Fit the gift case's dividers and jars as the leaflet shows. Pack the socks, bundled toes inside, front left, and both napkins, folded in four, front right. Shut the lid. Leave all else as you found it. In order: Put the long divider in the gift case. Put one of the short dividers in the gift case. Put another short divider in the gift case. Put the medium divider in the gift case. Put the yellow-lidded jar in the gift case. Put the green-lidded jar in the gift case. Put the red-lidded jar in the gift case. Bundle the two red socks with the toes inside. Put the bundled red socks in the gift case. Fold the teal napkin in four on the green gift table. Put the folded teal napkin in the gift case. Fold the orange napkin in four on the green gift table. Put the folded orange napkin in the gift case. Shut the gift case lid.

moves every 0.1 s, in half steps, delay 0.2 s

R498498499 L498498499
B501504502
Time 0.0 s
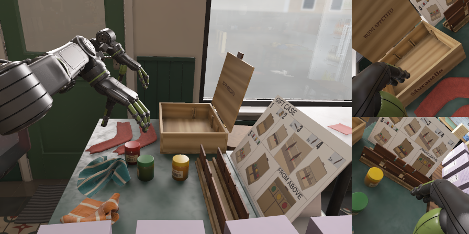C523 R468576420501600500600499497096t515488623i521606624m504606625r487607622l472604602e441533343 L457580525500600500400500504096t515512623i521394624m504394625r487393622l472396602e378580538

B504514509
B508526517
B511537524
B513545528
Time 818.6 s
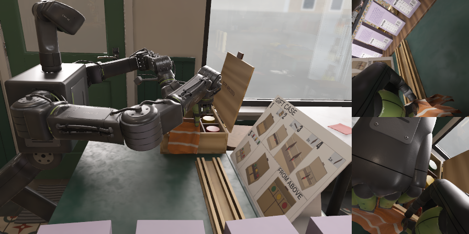C523 R524597475503600502496499600000t516540623i516555624m507545563r490543556l478542551e483565390 L504598471527596503484501599000t514461623i517446624m507455563r490457556l478458552e466559566

hold
hold
hold
hold
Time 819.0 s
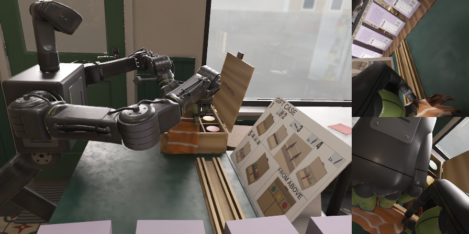C523 R524597475503600502496499600000t516540623i516555624m507545563r490543556l478542551e482565391 L504598472527596503484501599000t514461623i517446624m507455563r490457556l478458552e466559565

hold
hold
hold
R498500503 L498500503
R497502508 L497502508
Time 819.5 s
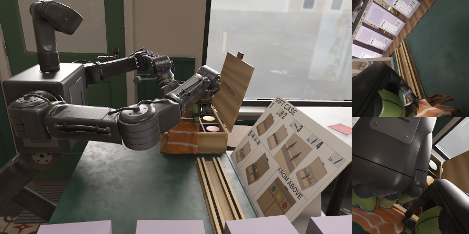C523 R524597474503600502496499600000t516540623i516555624m507545563r490543556l478542551e482565391 L503598471527596503484501599000t514461623i517446624m507455563r490457556l478458552e466559565

R498504513 L497504515
R498506518 L497506519
R497506522 L497506522
R496508524 L496508524
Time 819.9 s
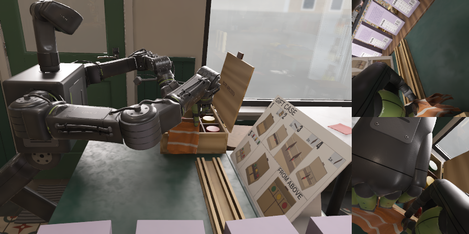C523 R524598477503600502496499600000t516540623i516555624m507545563r490543556l478542551e483565392 L503599474527596503484501599000t514461623i517446624m507455563r490457556l478458552e465560567

R496508524 L495508526
R496508524 L495508526
R495508526 L495508526
R497508527 L495508526
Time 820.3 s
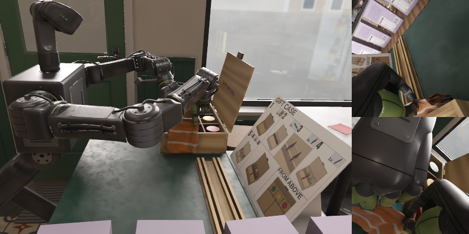C523 R523600482503600502496499600000t516540623i516555624m507545563r490543556l478542551e484566396 L503601479527596503484501599000t514461623i517446624m507455563r490457556l478458552e462562571

R498508525 L495508526
R496508524 L495508526
R496508524 L496508524
R496508524501500498500 L496508524
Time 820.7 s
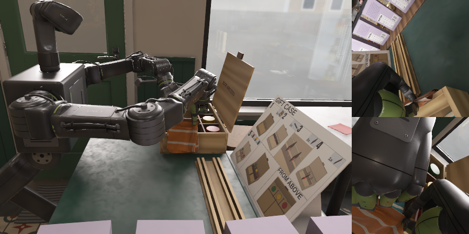C523 R523602488503600501496499600000t516540623i516555624m507545563r490543556l478542551e485567400 L503604485527596503484502599000t514461623i517446624m507455563r490457556l478458552e459564576

R496510524 L496510524
R496510524e503500521 L495510523
R496510524e504498524 L496510524
R496510524 L496510524
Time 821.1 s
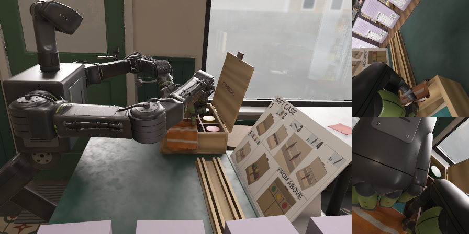C523 R523605494504600502496498600000t516540623i516555624m507545563r490543556l478542551e486568405 L502606491527596503484502599000t514461623i517446624m507455563r490457556l478458552e455566580

R495512523 L495512523
R496510521 L496510521
R497512519 L496512521
R496514521 L496514521
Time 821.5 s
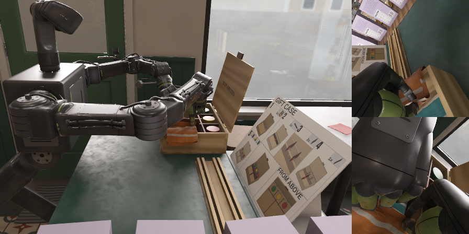C523 R522608499504600502496498600000t516540623i516555624m507545563r490543556l478542551e486568409 L502609496527596503484502599000t514461623i517446624m507455563r490457556l478458552e451568584

R496514521 L496514521
R497514519 L497514519
R498514518 L498516518
R498516518 L496518517e485504512
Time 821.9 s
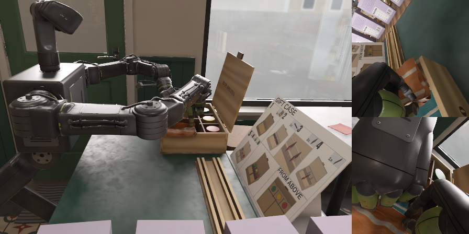C523 R522611504504600502496498600000t516540623i516555624m507545563r490543556l478542551e486570414 L501612501527596503484502599000t514461623i517446624m507455563r490457556l478458552e447570587

R497516515 L496516517e485502512
R497514512 L496512514
R497510508 L496510509
R498504506 L498506503
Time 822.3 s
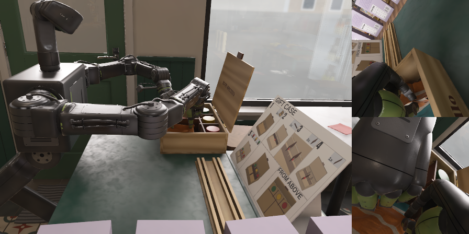C523 R521615508504600502496498600000t516540623i516555624m507545563r490543556l478542551e486572417 L501616506527596503484502599000t514461623i517446624m507455563r490457556l478458552e444571590

R499502502
L498498499
hold
hold
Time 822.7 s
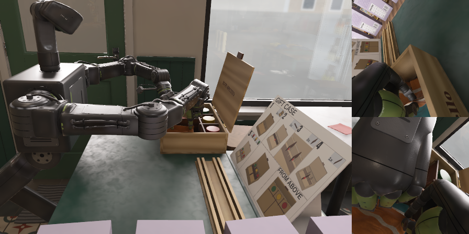C523 R521617510504600502496498600000t516540623i516555624m507545563r490543556l478542551e486573419 L501618507527596503484502599000t514461623i517446624m507455563r490457556l478458552e443572590

hold
hold
L498498496
R498496496
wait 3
R498500499
R499500502 L497500501
R498502503 L498502503
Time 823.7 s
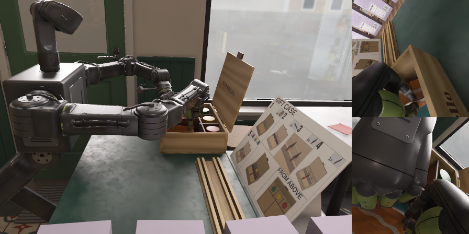C523 R521616509504600502496498600000t516540623i516555624m507545563r490543556l478542551e486573419 L501618507527596503484502599000t514461623i517446624m507455563r490457556l478458552e443572590

R497504505 L497504505
R498506506 L497504505
R498504506 L497504508
R498504506 L497506508
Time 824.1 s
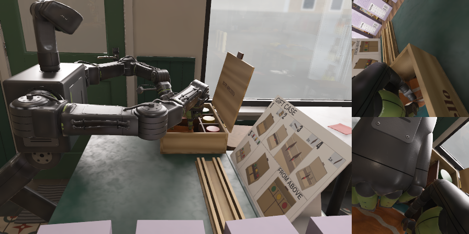C523 R521617511504600502496498600000t516540623i516555624m507545563r490543556l478542551e486574420 L501619508527596503484502599000t514461623i517446624m507455563r490457556l478458552e442573591

R498504506 L497506505
R498506506 L497506505
R498506506 L498506506
R497506505 L498506506
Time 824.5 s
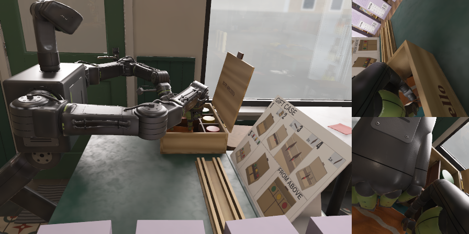C523 R521619512504600502496498600000t516540623i516555624m507545563r490543556l478542551e486575422 L501620509527596503484502599000t514461623i517446624m507455563r490457556l478458552e441573592

R497506505 L497506505
R498508503 L497506505
R499508504 L497506505
R498506506 L497506505
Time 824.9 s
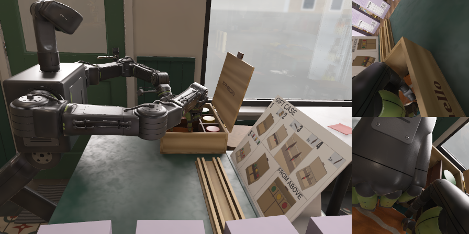C523 R521621514504600502496498600000t516540623i516555624m507545563r490543556l478542551e486576423 L501622511527596503484502599000t514461623i517446624m507455563r490457556l478458552e439574592

R497506505e499500509 L497506505
R498506503e498498506 L498506503
R499506504 L498508503
R498506503 L498508503
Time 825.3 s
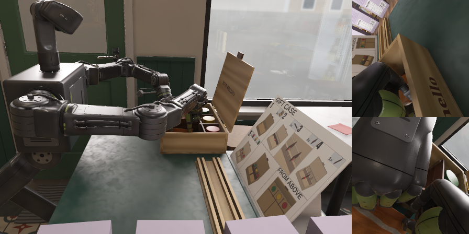C523 R521623516504600502496498600000t516540623i516555624m507545563r490543556l478542551e486577425 L500624513527596503484502599000t514461623i517446624m507455563r490457556l478458552e438575593

R498506503 L498506503
R499504502 L498504503
R497502501
R498500499 L498500499
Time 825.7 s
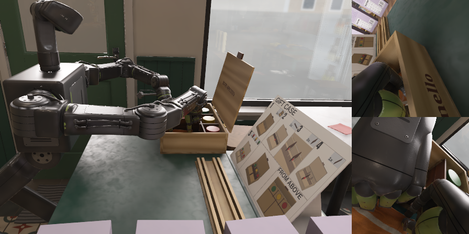C523 R521625517504600502496498600000t516540623i516555624m507545563r490543556l478542551e485577426 L500626514527596503484502599000t514461623i517446624m507455563r490457556l478458552e437576593

hold
hold
Lr500501500
Rt501509497i502490496m500500502r500500501l500499501 Lt502499500i500501500m499500502r500501501l500501501
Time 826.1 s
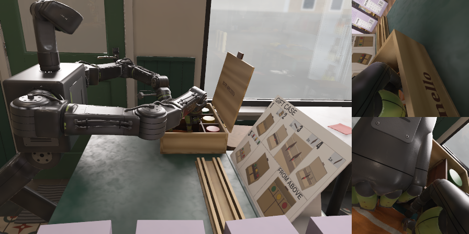C523 R521626517504600502496498600000t516540623i516555624m507545563r490543556l478542551e485578427 L500627514527596503484502599000t514461623i517446624m507455563r490457556l478458552e437576594

Rt500500499i500499499m500500504r500499504 Lt501503501i499496501m499502504r500502504l501502503
Rt499492501i499506501m500499509r500498508l501497505 Lt501507501i499492501m500501506r500502508l501502506
Rt499490501i499508501m500499505r500498507l501498507 Lt500507501i499493501m500501508l500501504
hold
Rm499500502r500500502 Lr500500502l500500502
Rt500499500r500500502l500500502 L498496499m500500502r500500502
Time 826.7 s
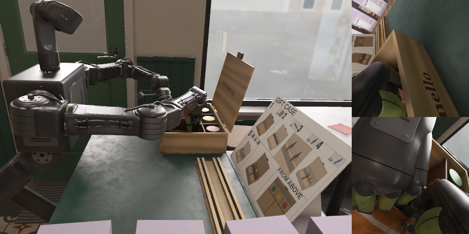C523 R521626517504600502496498600000t515536623i516558625m507544570r490541562l479539555e485578427 L500627514527596503484502599002t515466624i516440625m506456569r490459563l479460556e437576594

Rm500500502l500500501
R498496499m500500502 Ll500500501
Rm500500502 L498496499
hold
L498498499
L498498499
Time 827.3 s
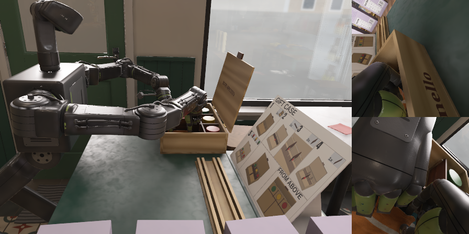C523 R521625517504600502496498600008t515530624i516563625m506543573r490540566l479539560e485577427 L500627514527596503484502599007t515469624i515438625m506457574r490460566l478461559e437576594

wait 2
R497494501 L498494499
R496490502 L497490501
R497484505 L497486505
R498480506 L497480508
R497476508 L497476508
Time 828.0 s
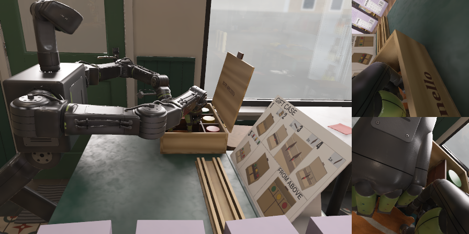C523 R521625518504600502496498600008t515530624i516563625m506543574r490540566l479539560e485577427 L500626515527596503484502599007t515469624i515438625m506457574r490460566l478461559e437576594

R497474508 L498474506
R497474505 L497474505
R498472503 L498474503
R499472502 L497472501
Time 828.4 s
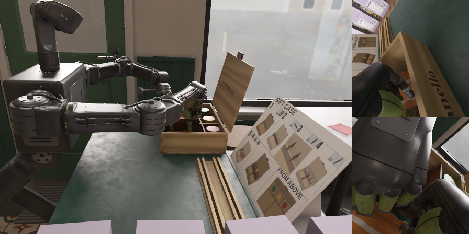C523 R521620520504600502496498600008t515530624i516563625m506543574r490540566l479539560e485575429 L500621517527596503484502599007t515469624i515438625m506457574r490460566l478461559e435574595

R497472501 L497472501
R497472501 L497472501
R497470501 L498472499
R498470499 L499472497
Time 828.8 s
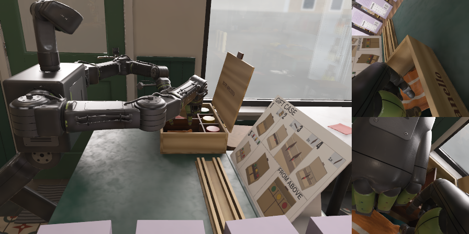C523 R521615521504600502496498600008t515530624i516563625m506543574r490540566l479539560e485572430 L500616518527596503484502599007t515469624i515438625m506457574r490460566l478461559e434573595

R497472498e498494503 L499472497e500486500
R498472496e500478507 L498472499
R499472497 L498472499
R499472497 L497472498
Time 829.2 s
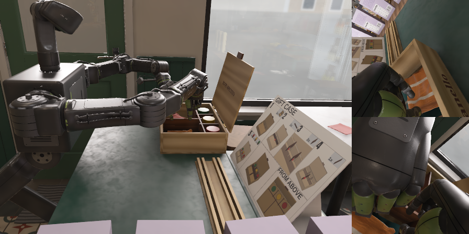C523 R520609521504600502496498600008t515530624i516563625m506543574r490540566l479539560e485570431 L500611518527596503484502599007t515469624i515438625m506457574r490460566l478461559e435570595

R498478499 L498476496
R498482499 L499482497
R497488498 L498490499
L498494499
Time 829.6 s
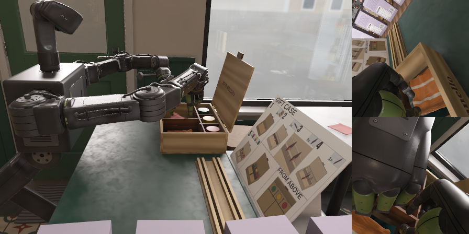C523 R521604521504600502496498600008t515530624i516563625m506543574r490540566l479539560e484565432 L500605518527596503484502599007t515469624i515438625m506457574r490460566l478461559e435568595

hold
hold
hold
R499492490 L499492502497498501500t500504500i499496500
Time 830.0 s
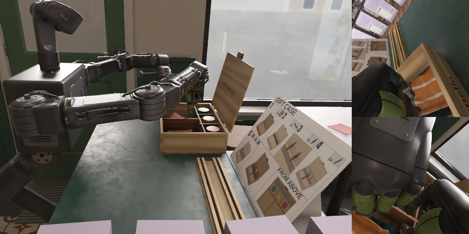C523 R520602521504600502496498600008t515530624i516563625m506543574r490540566l479539560e484565432 L500604518527596503484501599007t515469624i515438625m506457574r490460566l478461559e435568595

R498486482499502502500 L498484506496494502500
R496474469501504503500 L500472514496488507500i500497500
R494466458501506503500 L503464521493482510500
R492464450498508503500 L502458525491478511500
